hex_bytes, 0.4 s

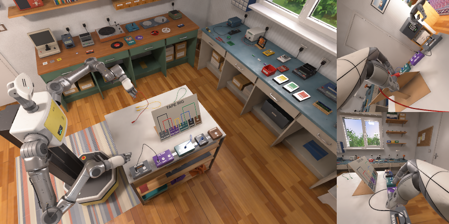R -298 1156 534, 28 71 65, 93 -37 0, 15, tips 16 29 123, 18 72 123, 7 47 80, -11 44 71. L -274 1051 961, 44 89 -8, -42 29 86, 0, tips 18 -41 123, 19 -61 124, 7 -48 68, -11 -47 60. Base. Camera 1408, -1 79 61, 100 2 0

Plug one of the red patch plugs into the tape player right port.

800800800800800800DBC8008008008008008008008008008008008006706AB3056D339D7E3FFF800800800800800800800800800800800800800800800
